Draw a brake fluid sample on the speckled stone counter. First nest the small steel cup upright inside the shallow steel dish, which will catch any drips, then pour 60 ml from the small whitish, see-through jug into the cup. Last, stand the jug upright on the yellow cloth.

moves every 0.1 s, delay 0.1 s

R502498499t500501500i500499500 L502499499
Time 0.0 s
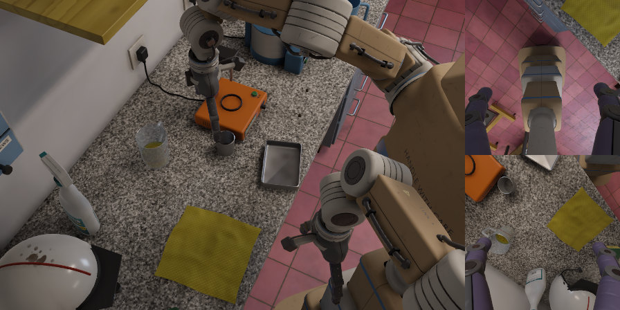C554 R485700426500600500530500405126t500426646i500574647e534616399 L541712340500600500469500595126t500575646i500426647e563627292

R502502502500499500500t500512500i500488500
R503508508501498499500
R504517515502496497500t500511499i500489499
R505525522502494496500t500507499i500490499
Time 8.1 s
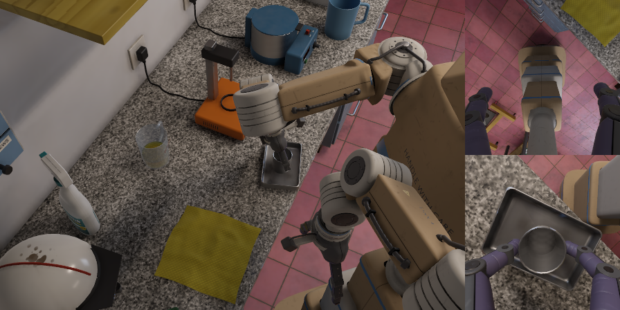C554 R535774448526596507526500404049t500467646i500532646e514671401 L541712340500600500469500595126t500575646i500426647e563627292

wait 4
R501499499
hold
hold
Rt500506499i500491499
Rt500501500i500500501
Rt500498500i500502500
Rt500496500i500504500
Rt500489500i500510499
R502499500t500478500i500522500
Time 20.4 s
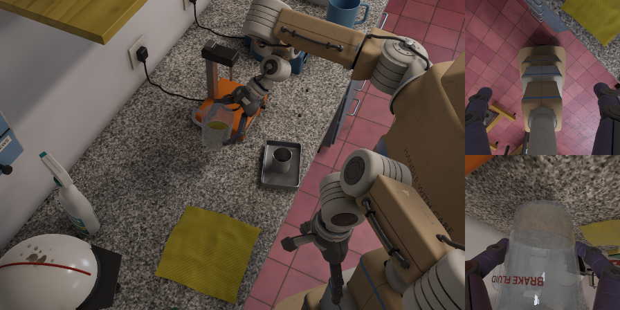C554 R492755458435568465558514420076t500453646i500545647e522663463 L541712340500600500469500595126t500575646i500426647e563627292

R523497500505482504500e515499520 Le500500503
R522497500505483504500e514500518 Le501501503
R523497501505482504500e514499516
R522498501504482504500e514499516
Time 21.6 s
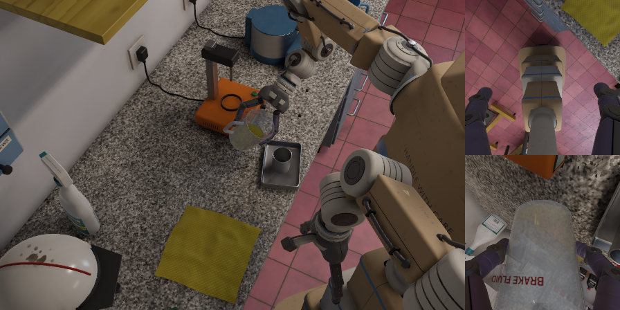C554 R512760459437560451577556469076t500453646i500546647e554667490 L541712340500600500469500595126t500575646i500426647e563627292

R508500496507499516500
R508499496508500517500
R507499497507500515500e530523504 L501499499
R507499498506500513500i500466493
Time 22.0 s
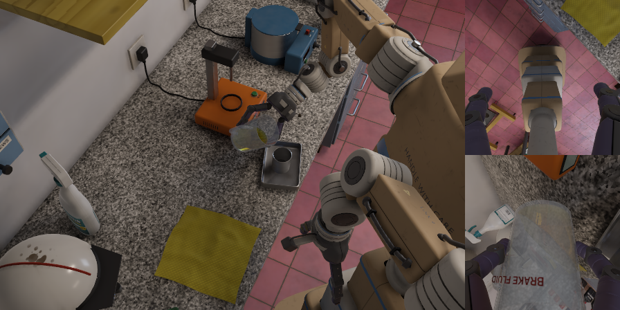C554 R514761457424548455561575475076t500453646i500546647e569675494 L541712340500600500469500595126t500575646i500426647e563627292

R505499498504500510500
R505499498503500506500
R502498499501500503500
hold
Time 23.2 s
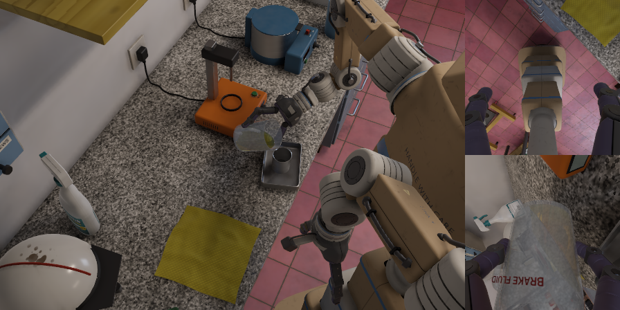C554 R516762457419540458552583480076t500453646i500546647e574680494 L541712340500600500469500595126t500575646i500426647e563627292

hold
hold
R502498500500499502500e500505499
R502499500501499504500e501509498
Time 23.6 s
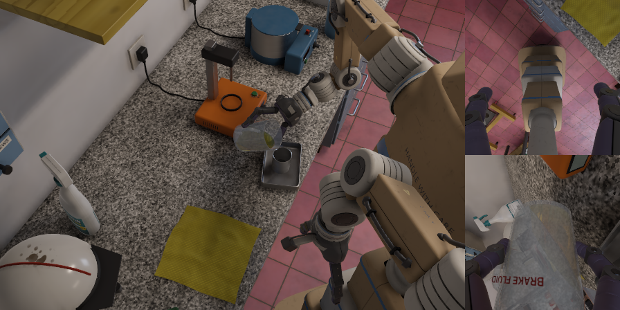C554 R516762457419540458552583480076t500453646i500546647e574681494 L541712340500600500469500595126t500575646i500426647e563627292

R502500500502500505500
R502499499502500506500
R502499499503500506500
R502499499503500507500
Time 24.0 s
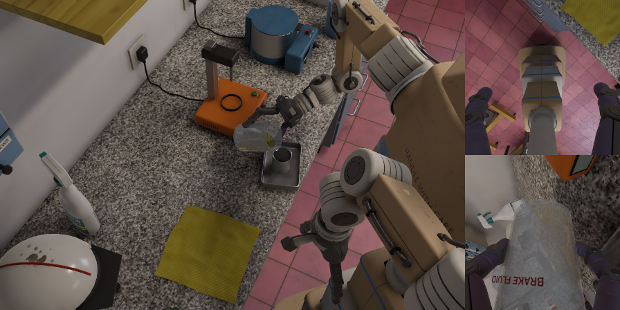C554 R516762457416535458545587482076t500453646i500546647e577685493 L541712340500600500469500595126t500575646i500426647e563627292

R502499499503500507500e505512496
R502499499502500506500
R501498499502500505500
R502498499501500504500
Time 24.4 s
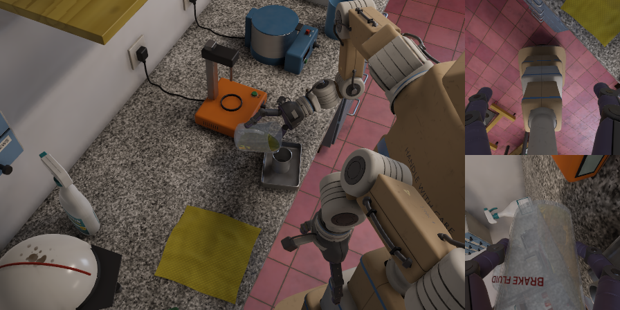C554 R516762457413529459537592485076t500453646i500546647e579689492 L541712340500600500469500595126t500575646i500426647e563627292

R502497499501500503500
R502497499501500502500
hold
R501498499501500501500
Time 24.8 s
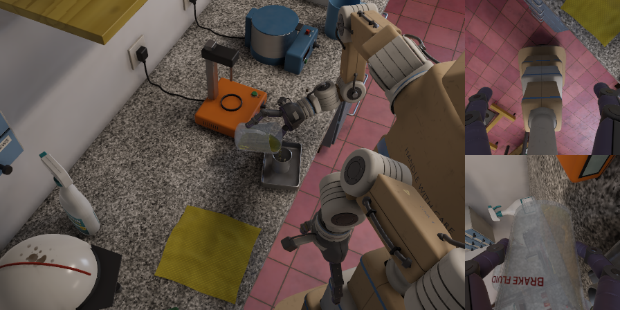C554 R516762457412526459534593487076t500453646i500546647e580691491 L541712340500600500469500595126t500575646i500426647e563627292

hold
R501498500500500501500
R502498500500500501500
hold
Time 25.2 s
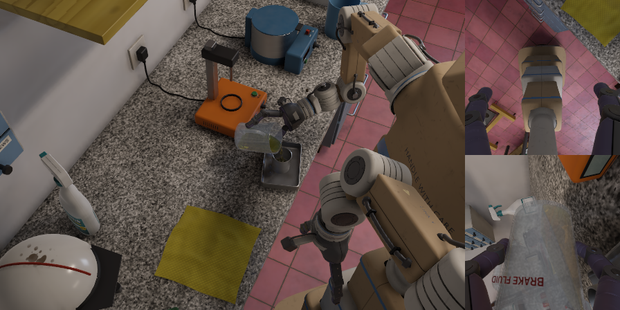C554 R516762457412525459533594487076t500453646i500546647e581691491 L541712340500600500469500595126t500575646i500426647e563627292

R502498499500500501500
hold
R501497499501500501500
R501497499501500501500
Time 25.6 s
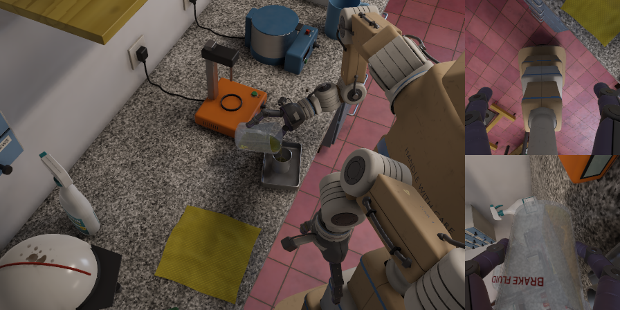C554 R516762457412524459532594487076t500453646i500546647e581692491 L541712340500600500469500595126t500575646i500426647e563627292

hold
R502498499500500501500
R502497499500500502500
hold
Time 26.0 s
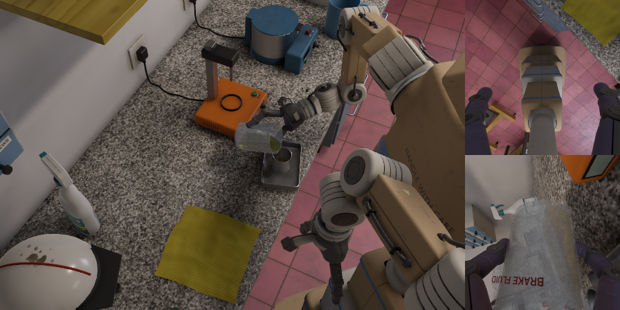C554 R516762457412524460531594488076t500453646i500546647e582692491 L541712340500600500469500595126t500575646i500426647e563627292

hold
R501498499501500501500
hold
hold
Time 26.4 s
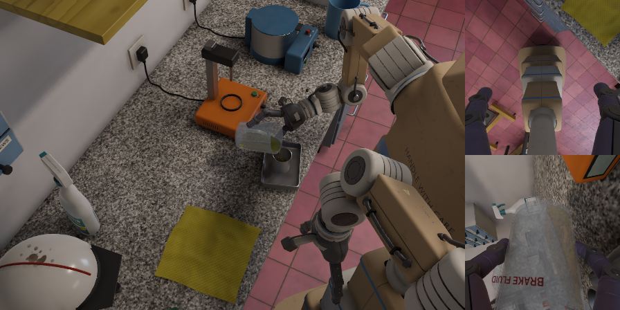C554 R516761457411522460529595489076t500453646i500546647e582693490 L541712340500600500469500595126t500575646i500426647e563627292

R502497499500500501500
hold
R502498499501500501500
R501498499501500501500
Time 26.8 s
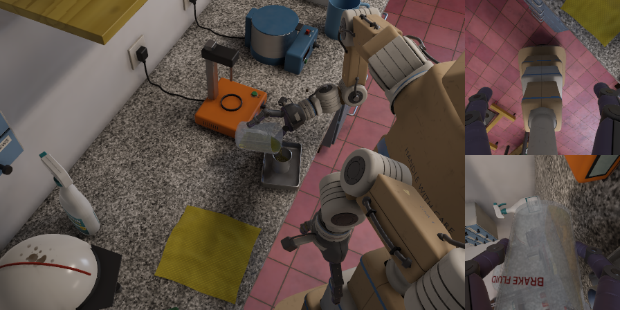C554 R516761457411521460528595489076t500453646i500546647e582693490 L541712340500600500469500595126t500575646i500426647e563627292

hold
R501497500500500501500
hold
R502498499500500501500
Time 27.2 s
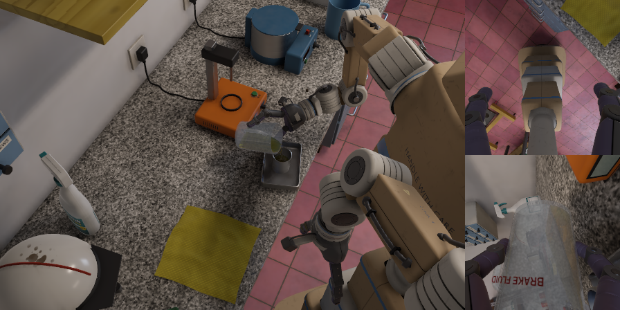C554 R516761457411521460527596490076t500453646i500546647e583693490 L541712340500600500469500595126t500575646i500426647e563627292

R502498499501500501500
R502497499501500502500
hold
hold
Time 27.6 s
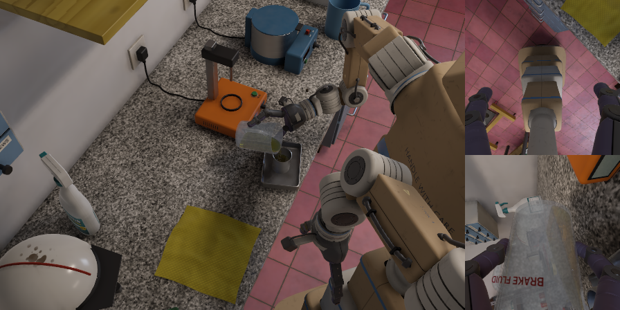C554 R517761457410519460525596490076t500453646i500546647e583694490 L541712340500600500469500595126t500575646i500426647e563627292

R501497499500500501500
hold
R502498499501500501500
R502498499
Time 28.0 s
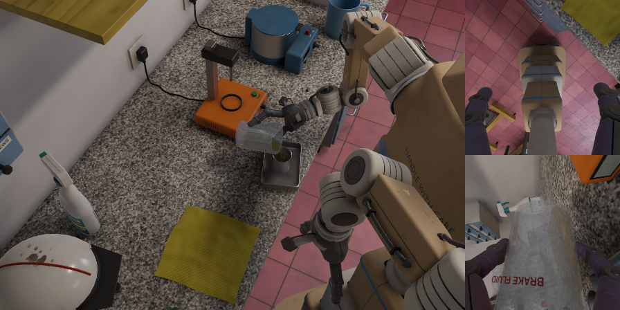C554 R517760457410519460524597490076t500453646i500546647e584695490 L541712340500600500469500595126t500575646i500426647e563627292

R501499499499500498500
R500500500497500495500
R499501500496500491500
R499501500495500488500
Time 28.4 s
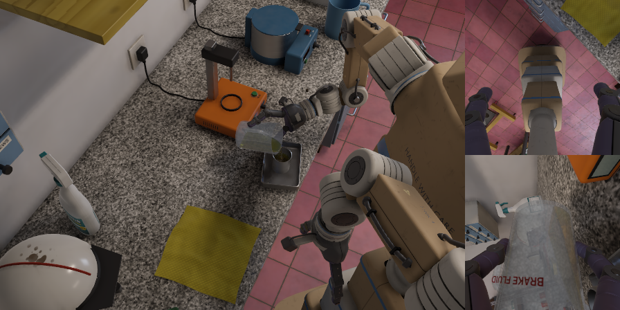C554 R516761457411522460528595488076t500453646i500545646e581692491 L541712340500600500469500595126t500575646i500426647e563627292

R499499500495500486500
R500497500494500485500
R499496500493500484500
R498496500494500485500
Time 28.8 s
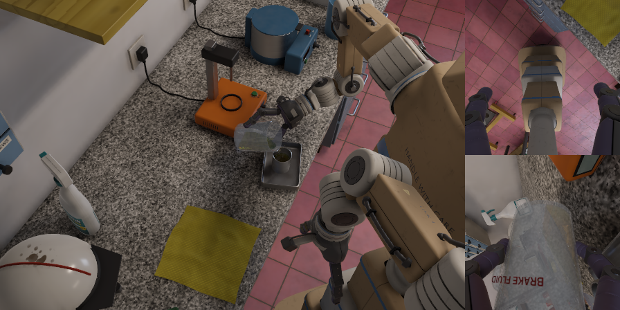C554 R516762457417536457547586481076t500453646i500545646e573682494 L541712340500600500469500595126t500575646i500426647e563627292

R496496501494500485500
R495496502494500485500
R495496502494500487500
R497497502495500489500
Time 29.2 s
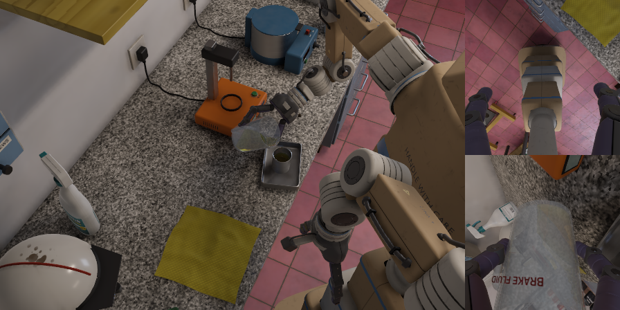C554 R514761458427550454565572474076t500453646i500545646e564672493 L541712340500600500469500595126t500575646i500426647e563627292

R498498501497500492500
R499498500498500494500
R500497500499500497500
hold
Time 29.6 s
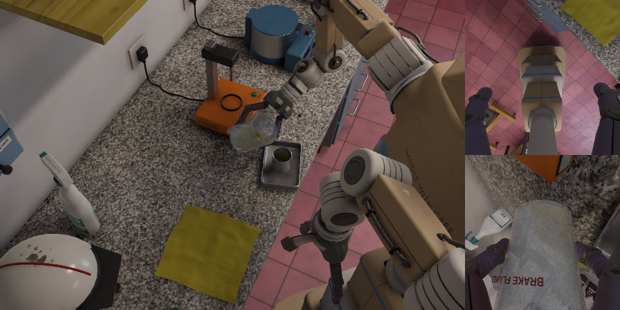C554 R513761458432556451572562471076t500453646i500545646e560668493 L541712340500600500469500595126t500575646i500426647e563627292

hold
hold
hold
R501498499
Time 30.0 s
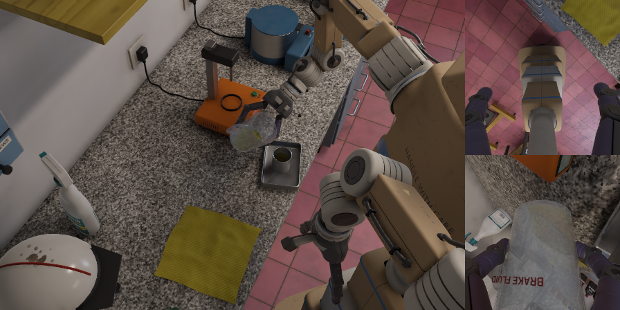C554 R513761458433556451573562471076t500453646i500545646e560668492 L541712340500600500469500595126t500575646i500426647e563627292

hold
hold
hold
R501496499499500497500e490497497 Le500501503
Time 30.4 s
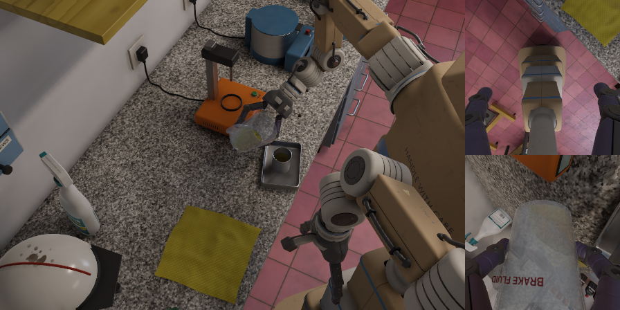C554 R513761458433556451573562471076t500453646i500545646e560668493 L541712340500600500469500595126t500575646i500426647e563627292

R500494499497500494500e483492494
R500492499496499490500e476487491
R498488499495500489500e475484488
R497488497494500486500e473479486
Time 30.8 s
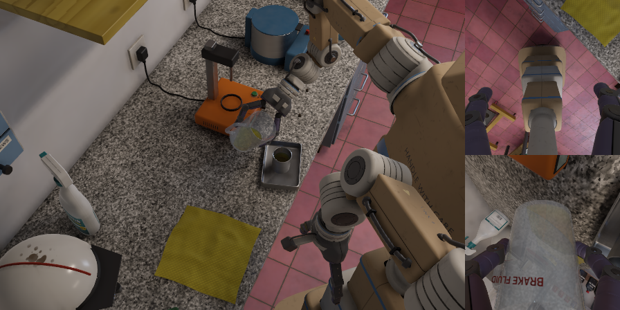C554 R512759458439560449579553469076t500453646i500545646e551662489 L541712340500600500469500595126t500575646i500426647e563627292

R495487493493500484500
R492488483493499483500
R489490472493499483500
R485494460494499485500
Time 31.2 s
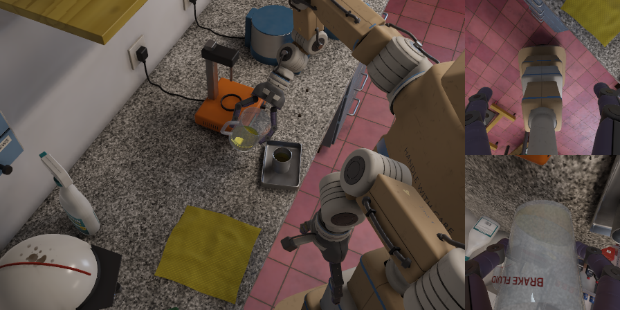C554 R510756454454568442589530465076t500453646i500545646e540654481 L541712340500600500469500595126t500575646i500426647e563627292

R483496452495498488500e472492475
R482497449496498490500e453500452
R482498447497498490500e445508434
R483498444497498491500e451513427
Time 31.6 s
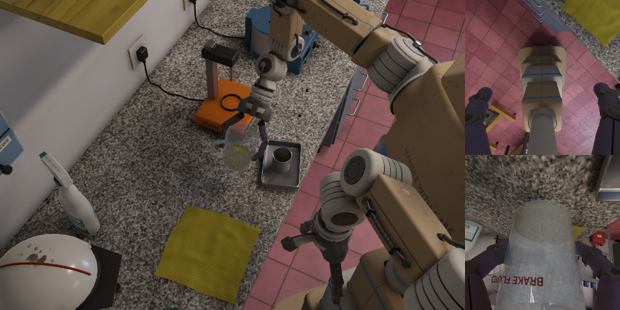C554 R503755434468571437593512465076t500452646i500545646e523653463 L541712340500600500469500595126t500575646i500426647e563627292

R483497445497498493500e466510434
R485497447497498495500e477510441
R484496450498498497500e485507446
R484495450499498498500e490504446
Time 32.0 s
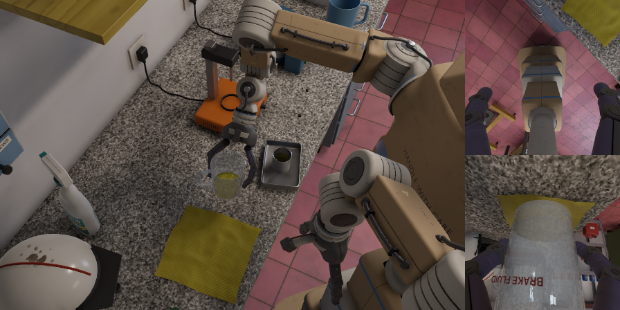C554 R495755412477571434595501468076t500452646i500545646e512656437 L541712340500600500469500595126t500575646i500426647e563627292

R484495450499499499500e494505446
R484495450499499500500e498504451
R485497452e502503454
R488506461501499501500e503511463
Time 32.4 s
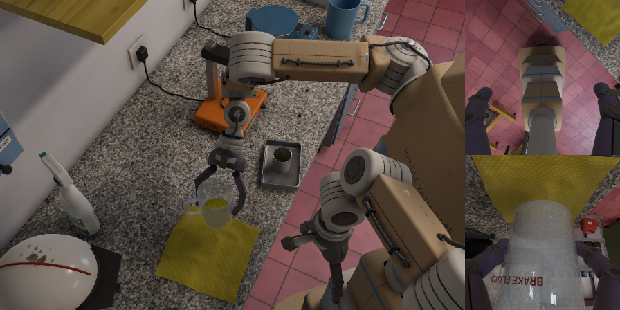C554 R488754391479571432595499470076t500452646i500545646e511657416 L541712340500600500469500595126t500575646i500426647e563627292

R490515469e503520470
R495523482500499500500e503528483
R499527494e502533493
R501529500e503534496
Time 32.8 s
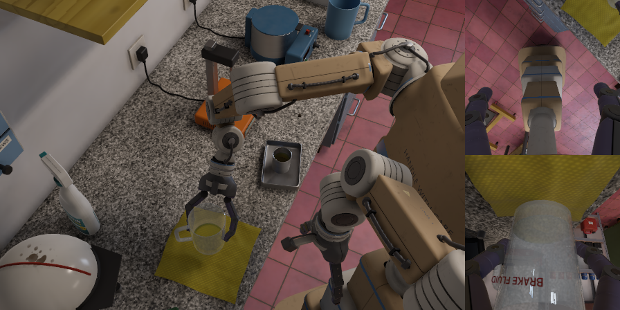C554 R485762380481571432596499471076t500452646i500545646e513667407 L541712340500600500469500595126t500575646i500426647e563627293

R502527500500501501500e504532498
R503521500e504525498
R502514500e503518500
R501510500e503514500
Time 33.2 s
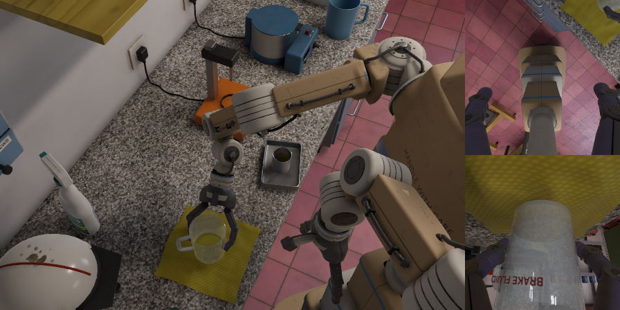C554 R485773380480571432596499471076t500452646i500545646e514678406 L541712340500600500469500595126t500575646i500426647e563627292

R501507500e502511501
R502503500e502508499
Re501504499
R502498499
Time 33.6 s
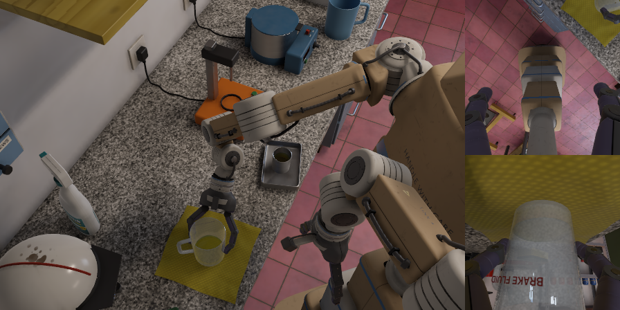C554 R485776380480571432596499471076t500452646i500545646e515681405 L541712340500600500469500595126t500575646i500426647e563627292

hold
hold
R501499500
R501500500
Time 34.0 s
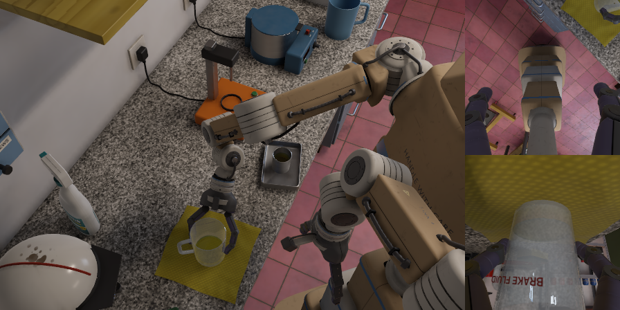C554 R485776380480571432596499471076t500452646i500545646e515681405 L541712340500600500469500595126t500575646i500426647e563627292

hold
hold
Rt500512499i500482498
Rt500501500i500500501
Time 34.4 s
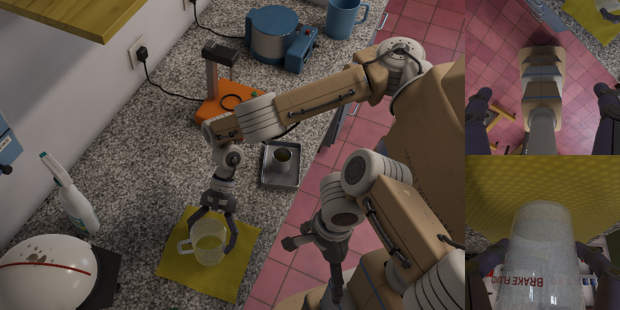C554 R485776380480571432596500471076t500452646i500545646e515681405 L541712340500600500469500595126t500575646i500426647e563627292

Rt500498500i500502500
Rt500496500i500504500
Rt500490500i500510500
Rt500483500i500517500
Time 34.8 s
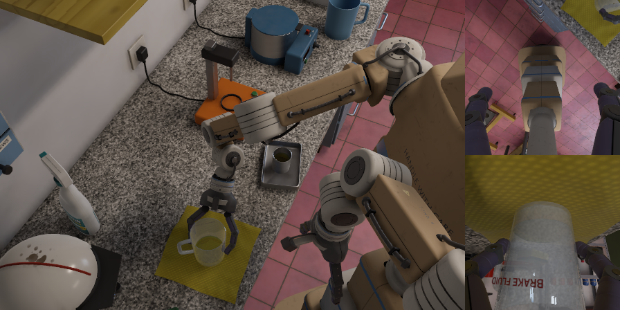C554 R485776380480571432596499471083t500449646i500549647e515681406 L541712340500600500469500595126t500575646i500426647e563627293

Rt500488500i500513500
hold
hold
Rt500501500
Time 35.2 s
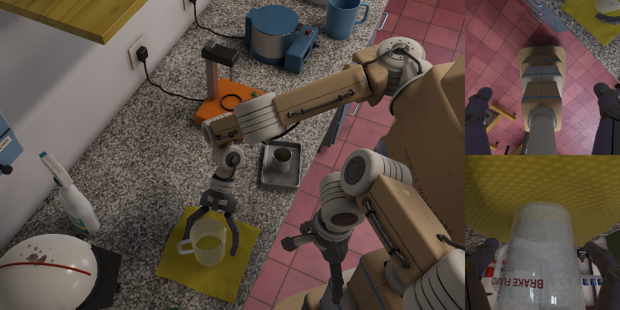C554 R485776380480571432596499471111t500435646i500563647e515681405 L541712340500600500469500595126t500575646i500426647e563627292

hold
hold
hold
hold
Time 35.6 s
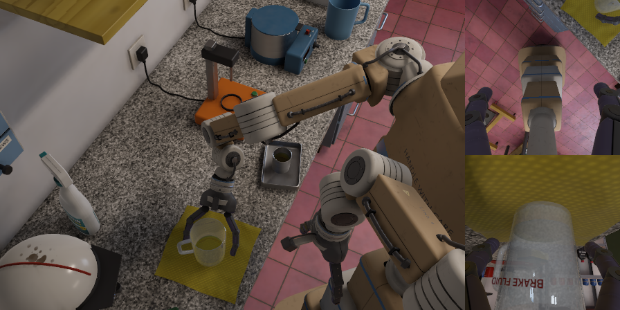C554 R485776380480571432596499471110t500436646i500563647e515681405 L541712340500600500469500595126t500575646i500426647e563627292

R502496501
R503490504
R504483509
R506476513
